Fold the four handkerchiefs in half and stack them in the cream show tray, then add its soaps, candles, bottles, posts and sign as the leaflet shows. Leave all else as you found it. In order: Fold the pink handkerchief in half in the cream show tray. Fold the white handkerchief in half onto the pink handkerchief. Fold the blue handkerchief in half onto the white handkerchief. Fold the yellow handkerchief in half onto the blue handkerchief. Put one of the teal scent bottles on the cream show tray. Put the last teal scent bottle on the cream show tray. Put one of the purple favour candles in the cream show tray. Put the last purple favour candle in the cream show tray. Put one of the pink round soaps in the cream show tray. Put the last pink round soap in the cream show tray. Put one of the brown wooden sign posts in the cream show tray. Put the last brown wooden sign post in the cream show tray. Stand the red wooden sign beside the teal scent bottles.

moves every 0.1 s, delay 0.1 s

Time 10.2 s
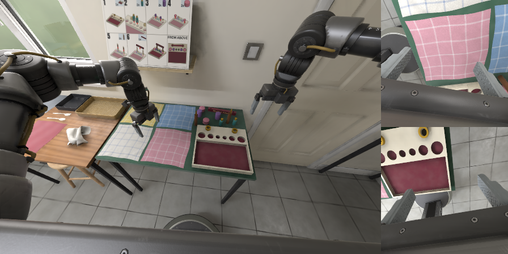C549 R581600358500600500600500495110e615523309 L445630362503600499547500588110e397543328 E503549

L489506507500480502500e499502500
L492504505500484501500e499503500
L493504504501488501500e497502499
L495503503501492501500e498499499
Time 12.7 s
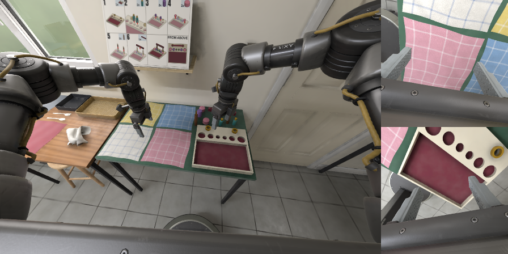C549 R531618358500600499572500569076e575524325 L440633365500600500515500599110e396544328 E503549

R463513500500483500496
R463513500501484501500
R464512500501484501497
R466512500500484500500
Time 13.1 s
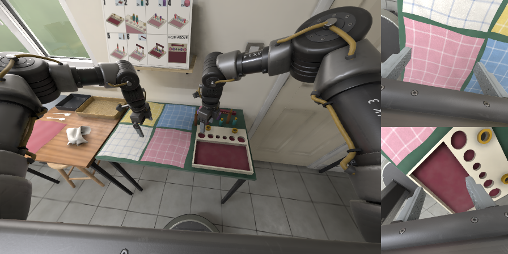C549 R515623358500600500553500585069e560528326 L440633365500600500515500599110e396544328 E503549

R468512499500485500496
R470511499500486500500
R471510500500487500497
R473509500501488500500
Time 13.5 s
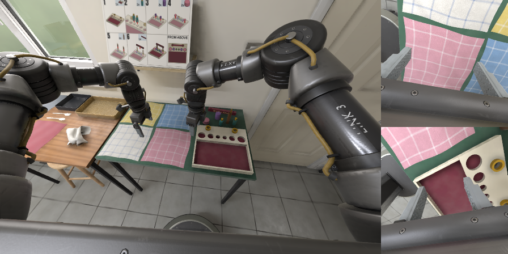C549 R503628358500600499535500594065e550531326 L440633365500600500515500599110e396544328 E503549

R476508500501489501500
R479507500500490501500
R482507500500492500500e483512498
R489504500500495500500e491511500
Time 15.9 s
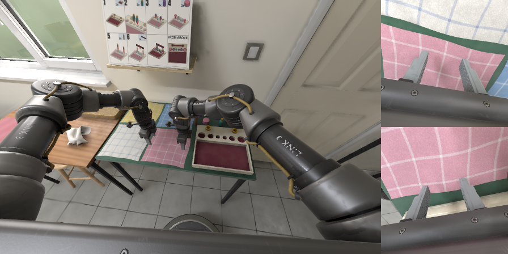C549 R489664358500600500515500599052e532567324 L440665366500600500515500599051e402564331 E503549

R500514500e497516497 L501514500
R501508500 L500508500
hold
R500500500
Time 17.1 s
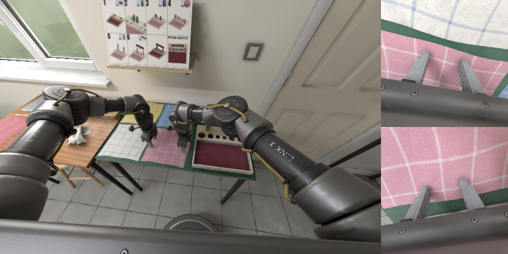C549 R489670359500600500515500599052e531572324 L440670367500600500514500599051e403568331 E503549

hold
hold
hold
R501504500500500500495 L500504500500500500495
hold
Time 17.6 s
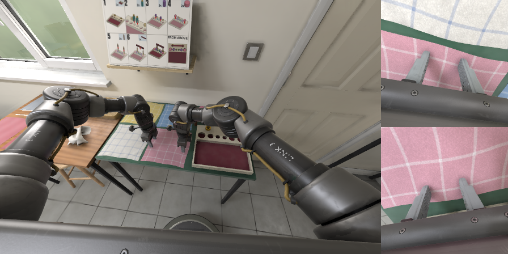C549 R489670359500600500515500599047e531572324 L440670367500600500514500599051e403568331 E503549

hold
hold
R501504501500500500494 L500504500500500500493
hold
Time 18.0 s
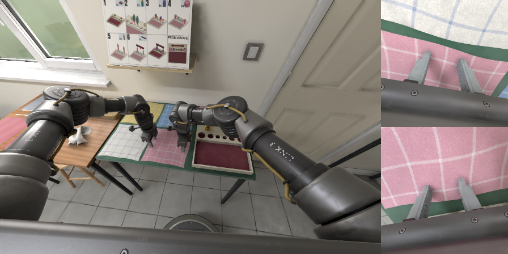C549 R489670359500600500515500599042e531572324 L440670367500600500515500599041e403568331 E503549

hold
hold
R501504501500500500494 L500504501500500499494
hold
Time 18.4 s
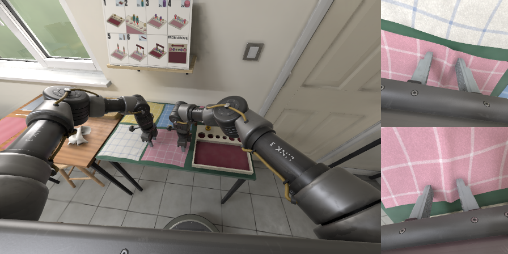C549 R489670359500600500515500599037e531572324 L440670367500600500515500599036e403568331 E503549

L500504501500500500500
hold
R501504501500500500493 L500504501500500500494
hold
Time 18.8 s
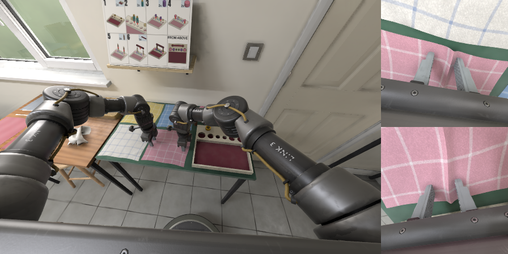C549 R489670359500600500515500599032e531572324 L440670367500600500515500599031e403568331 E503549

hold
hold
R500504501500500499494 L500504501500500500494
hold
R500504501500500500500
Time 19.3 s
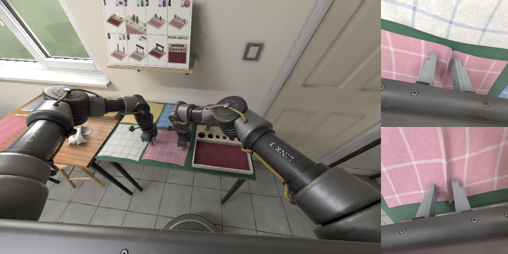C549 R489670359501600500515500599027e530572324 L440670367500600500515500599026e403568331 E503549

hold
R500504501500500500494 L500504501500500500494
hold
hold
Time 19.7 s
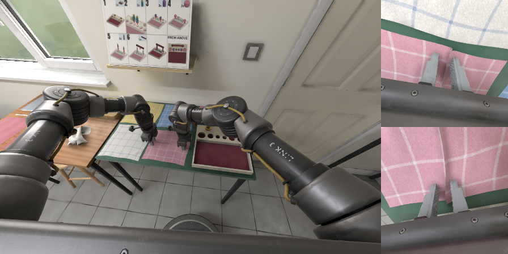C549 R489670359500600500515500599022e530572324 L440670367500600500515500599022e403568331 E503549

hold
R501504501500500500493 L500504501500500500493
hold
hold
hold
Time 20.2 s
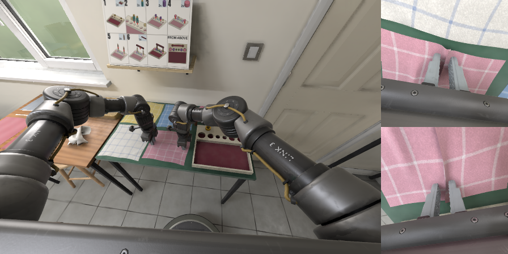C549 R489670359500600500515500599016e531572324 L440670367500600500514500599016e403568331 E503549

R501504501500500500494 L499504500499500500494
hold
L499504500500500500500
hold
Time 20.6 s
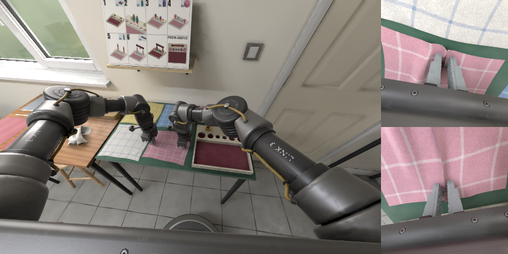C549 R489670359500600500515500599012e531572324 L440670367500600500514500599012e403568331 E503549

R500504501500500500496 L499504500500500500496
hold
L499504500499500500497
hold
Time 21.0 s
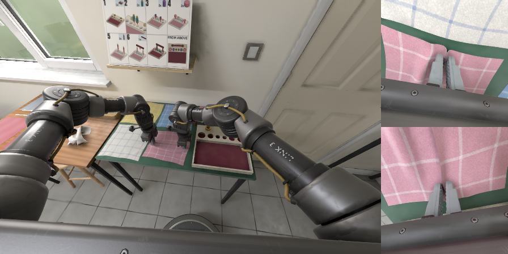C549 R489670359500600501515499599008e531572324 L440670367500600500514500599003e403568331 E503549

hold
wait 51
R500499499 L499499501
R500494499 L499494501
R501490501500500500495 L499490500
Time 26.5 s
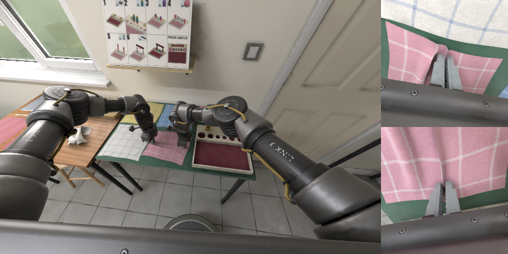C549 R489670358500600500515500599006e531571324 L440670367500600500514500599003e403567331 E503549

R500488500 L500488499
R500487499 L500487499
R500488499 L500488500
R500489500 L500489500
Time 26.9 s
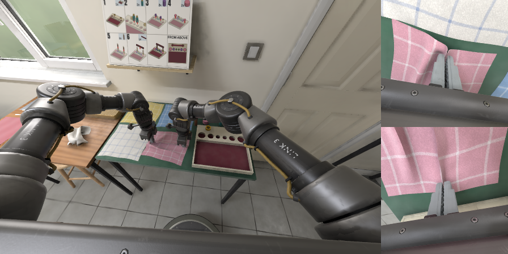C549 R489665358500600501515499599002e533568325 L440665367500600500514500599003e402564331 E503549

R500489500 L500489500
R500488500 L500488500
R501488500 L501488500e500488500
R501489500 L501488500e499490499
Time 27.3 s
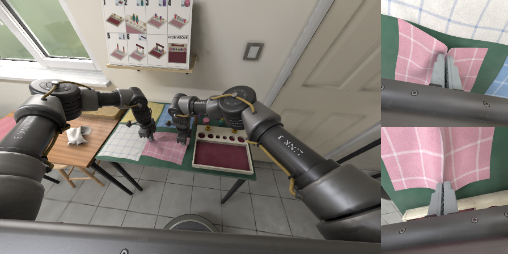C549 R489659358500600500515500599002e535563326 L440659366500600500514500599003e401560330 E503549

R500490500 L500489500e499492501
R500494500
R500497500 L499498500
hold
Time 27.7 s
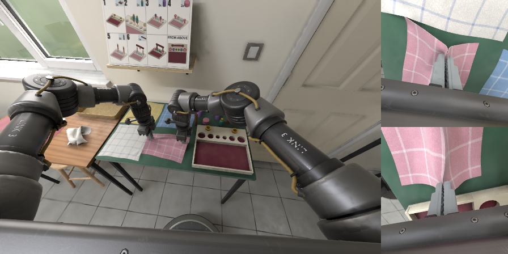C549 R489656358500600500515500599002e535561326 L440656366500600500514500599003e400558330 E503549

hold
hold
hold
hold
R500492500 L501491500
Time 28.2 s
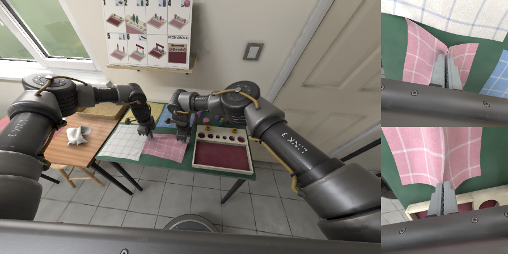C549 R489656358500600500515500599002e535561326 L440656366500600500514500599003e400558330 E503549

R500483500 L501483500
R500478500 L500478500
R501478499 L500479499
R500479499 L500479499
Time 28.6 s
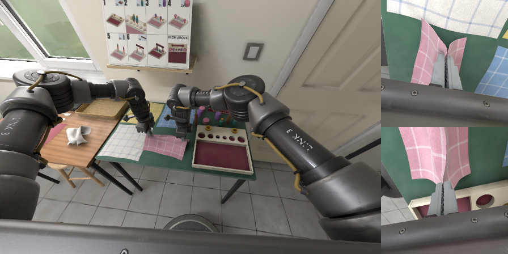C549 R489648358500600501515499599002e537556327 L440648367500600500514500599003e399553330 E503549

R500479500 L500479500
R500480500 L500479500
R501479500 L501479500
R501479500 L500479500e500481498
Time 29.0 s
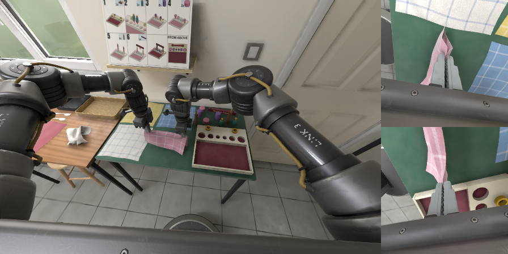C549 R489639358500600500515500599002e538550327 L440639366500600500514500599003e398547329 E503549

R500479500e500482499 L500479500e502476497
R500479499e499479498 L500479500e501479497
R500480499e499479497 L500480500e499485497
R500488500e500487498 L500487500
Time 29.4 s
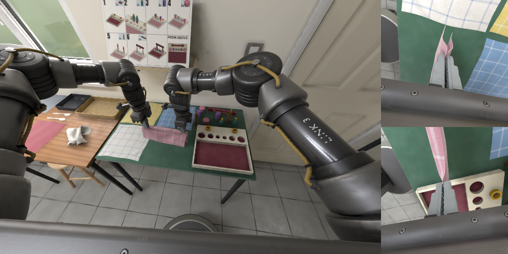C549 R489630358500600501515499599002e538542326 L440630367500600500514500599003e398539328 E503549

R500496500
L501500500
hold
hold
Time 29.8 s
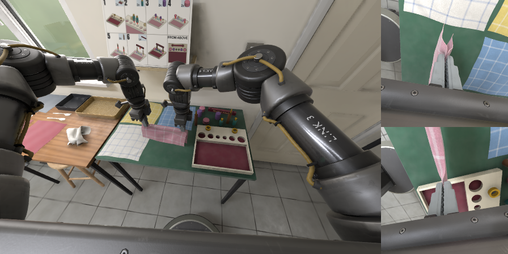C549 R489629358500600500515500599002e538541326 L440629366500600500514500599003e398538328 E503549

hold
hold
hold
hold
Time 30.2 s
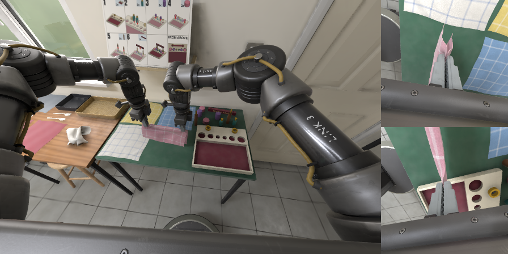C549 R489629358500600500515500599002e538541326 L440629366500600500514500599003e398538328 E503549

hold
hold
hold
hold
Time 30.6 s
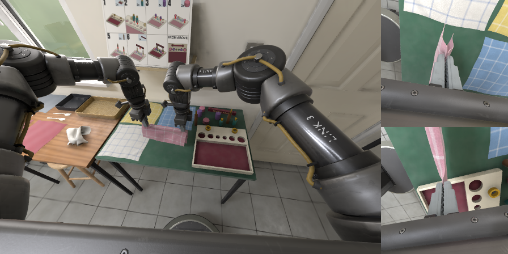C549 R489629358500600500515500599002e538541326 L440629366500600500514500599003e398538328 E503549

hold
hold
hold
hold
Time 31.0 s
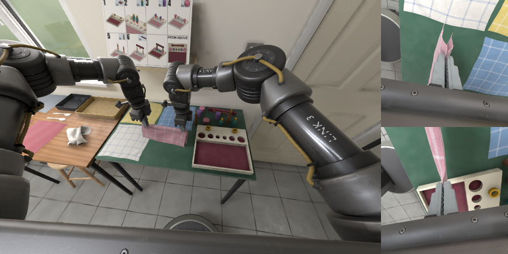C549 R489629358500600500515500599002e538541326 L440629366500600500514500599003e398538328 E503549

hold
R506499500 L506499500501500500500
R513498500501500500500 L512498500502500500500
R517497501502500500500 L517497500502500500500
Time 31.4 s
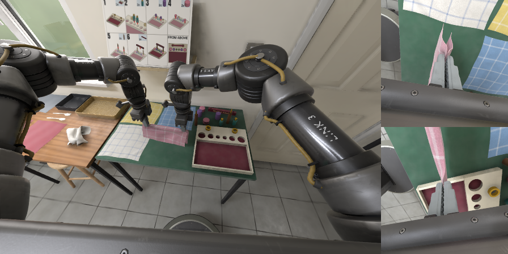C549 R491629358500600501515499599002e540540326 L442629366500600500514499599003e399538328 E503549

R519497501502500500500 L520497501502500500500
R521497501 L521497501502500500500
R522497501502500499500 L522498501502501499500
R524497502503500499500 L523498501502500499500
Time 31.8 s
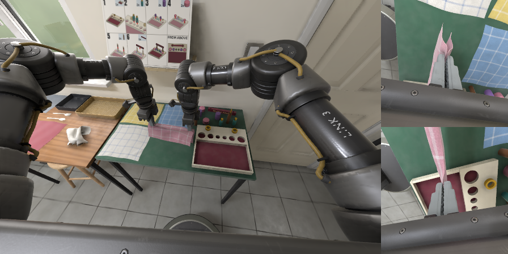C549 R500627359501600504515496599002e550538328 L451628367501600504515496599003e405538330 E503549

R525497501 L525497501503500500500
R526497502502500500500 L526496502503500500500
R527498503503500500500 L528497502503500499500
R528498503503500499500e526493499 L528498502503500499500e522497504
